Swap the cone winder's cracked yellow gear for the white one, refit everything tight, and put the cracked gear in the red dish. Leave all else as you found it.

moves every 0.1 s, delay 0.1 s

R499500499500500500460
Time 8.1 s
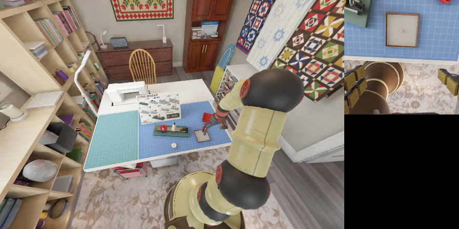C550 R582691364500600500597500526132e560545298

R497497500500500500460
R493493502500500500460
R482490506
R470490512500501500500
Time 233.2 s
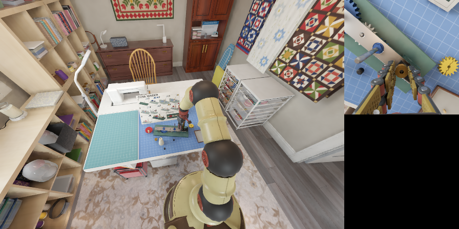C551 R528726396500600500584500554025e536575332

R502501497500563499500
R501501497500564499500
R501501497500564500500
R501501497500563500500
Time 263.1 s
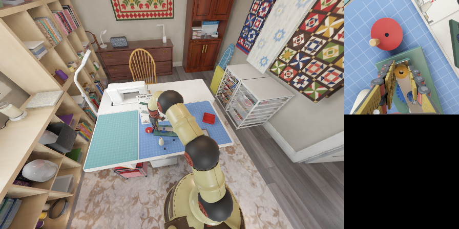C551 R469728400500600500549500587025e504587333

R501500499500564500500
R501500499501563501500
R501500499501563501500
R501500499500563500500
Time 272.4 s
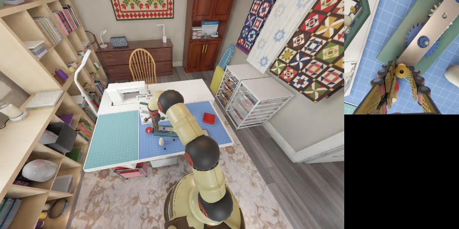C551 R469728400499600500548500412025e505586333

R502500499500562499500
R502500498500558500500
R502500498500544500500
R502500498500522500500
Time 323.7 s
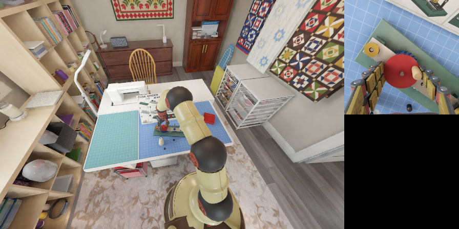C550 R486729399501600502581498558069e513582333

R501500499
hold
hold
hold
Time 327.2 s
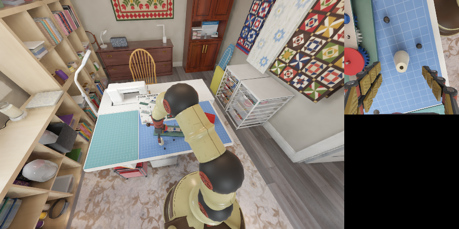C550 R481716367500600499492499400082e512564313

R501503499500500501480
R501506499
R502508499
R502508499
R501511499
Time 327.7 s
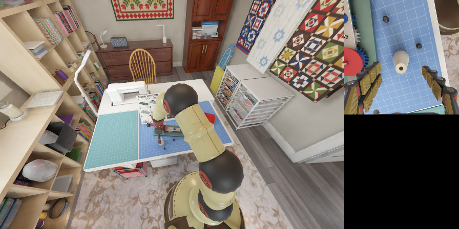C550 R481718367499600499492499400082e512565314

R501516499
R501524499
R501530499
R501533499
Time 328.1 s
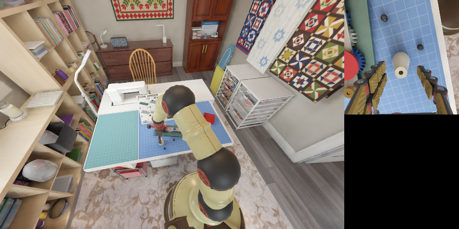C550 R481724367499600499492499400062e510569317

R501530499
R501523500501500500500
R501515499
R501507499
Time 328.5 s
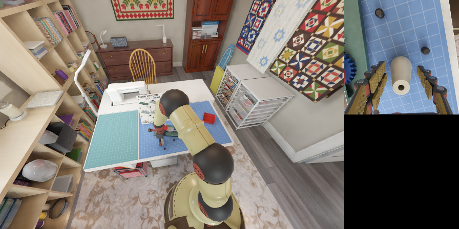C550 R481736367500600499492499400062e507577322

hold
R501500500
hold
hold
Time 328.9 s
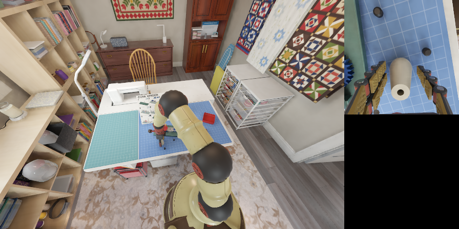C550 R481738367500600499492499400062e507579323

hold
R501500499500500500474
hold
hold
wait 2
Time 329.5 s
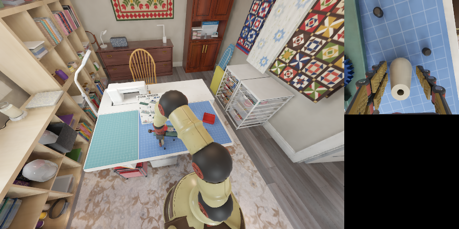C550 R481738367500600499492499400055e507579322

hold
hold
hold
hold
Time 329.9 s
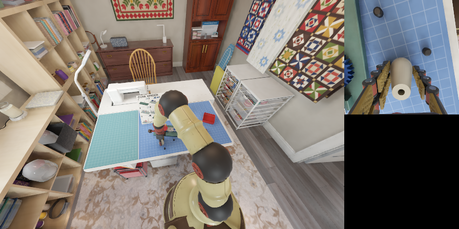C550 R481738367500600499492499400044e507579322

hold
R501499500
R501495500
R503487502500499500500
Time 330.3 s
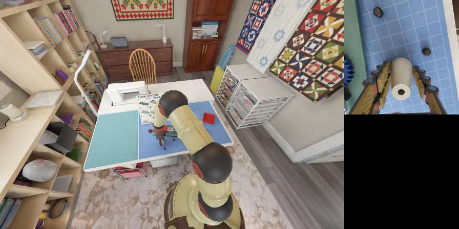C550 R481738367500600499492499400044e507578322

R507477505500498500500
R513468511500496500500
R519463517500495500500
R524461523500494500500
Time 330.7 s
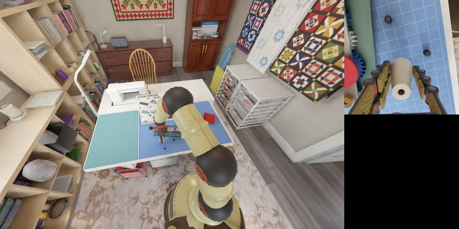C550 R485727370500600500496500400044e511573320

R526462525500493500500
R527464526500492500500
R528465527500491499500
R529466528500491499500
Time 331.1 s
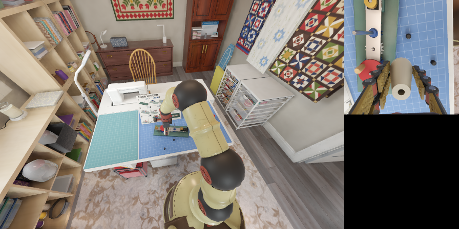C550 R495712380499600500506500400044e519564317

R530468529500491499500
R530473528500492499500
R528479527500492499500
R522489521500493500500
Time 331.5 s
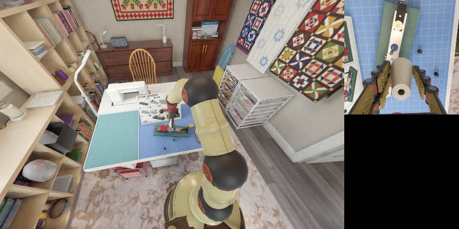C550 R507699392499600500519500402044e527560317

R515501513
R508506506501498500500
R503505502
R501501500
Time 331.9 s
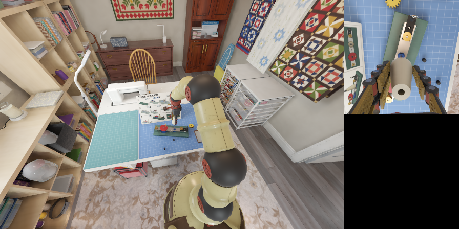C551 R512699397499600500524500403044e530561320

hold
hold
R501507499
R501515499
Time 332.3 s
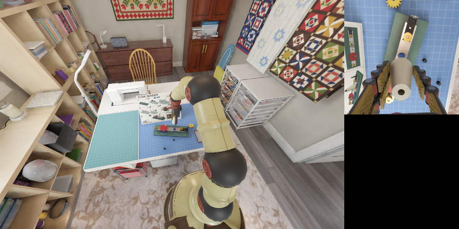C550 R512699397499600500524500403044e530561320

R501525499
R500529500
R500532499
R501531499
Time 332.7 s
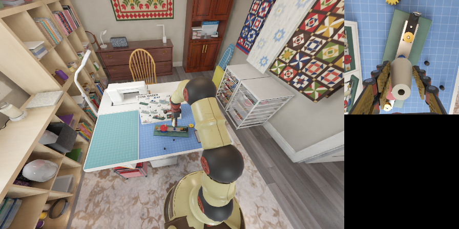C550 R512709397500600500524500403044e529566324

R501530499
R501528499
R501521499
R501513499
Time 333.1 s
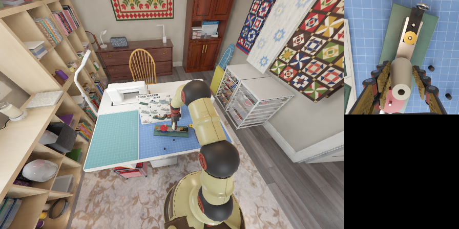C551 R512721397500600500524500403044e528573329

R501506499
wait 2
R501500499
hold
R501501499
R501502499
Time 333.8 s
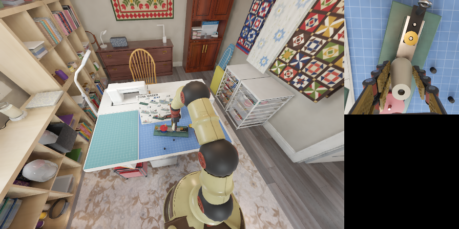C550 R512724397499600500524500403044e527575331

R501504499
R501506499
R501507499
R501506499
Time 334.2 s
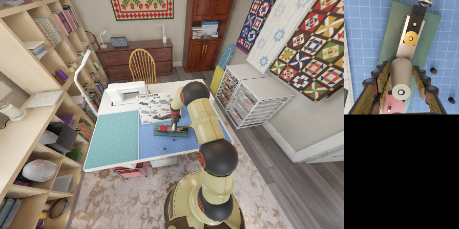C550 R512725397499600500524500403044e527576332

R501505499
hold
R501503499
hold
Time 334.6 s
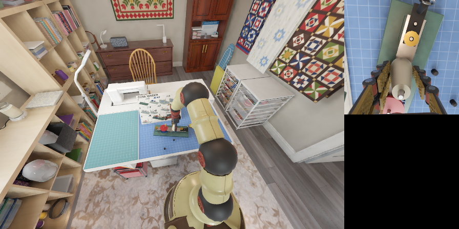C551 R512727397499600500524500403044e527577332

R501502499
hold
hold
R501500499
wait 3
R501501499500500500515
R501501500500500500514
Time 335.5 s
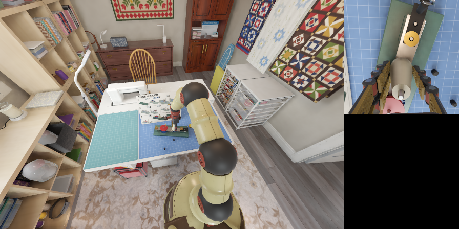C550 R512727397499600500524500403044e527577332

hold
hold
R501500499
hold
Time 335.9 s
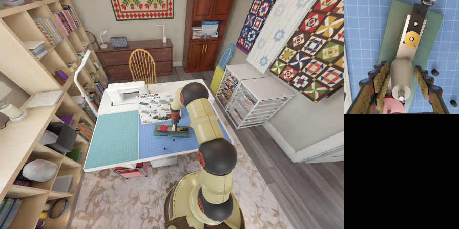C550 R512727397500600500524500403056e527577333

R501498499
R500494499
R500486499
R500476499
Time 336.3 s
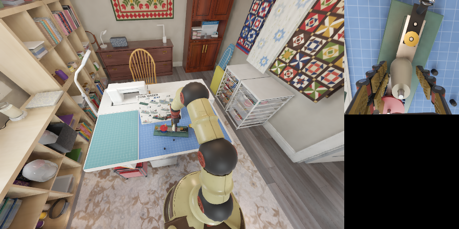C551 R512726397500600500524500403058e527576332

R501466500
R501458500
R501457498500496500500
R501464493500488500500
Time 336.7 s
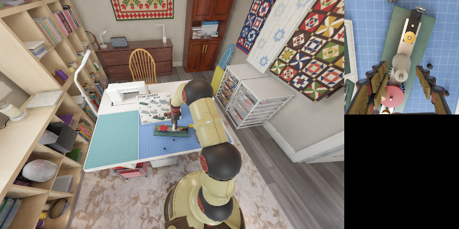C550 R512713397499600501524501403058e529569326

R500476487499477500500
R499489481499464499500
R499502476499456499500
R499512473500453500500
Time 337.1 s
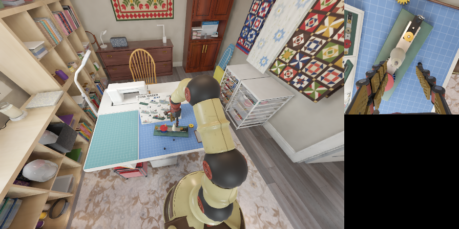C550 R511702393500600500553501415058e529561319

R500519474500454500500
R500525476500455500500
R499531477499458500500
R499537479499462500500
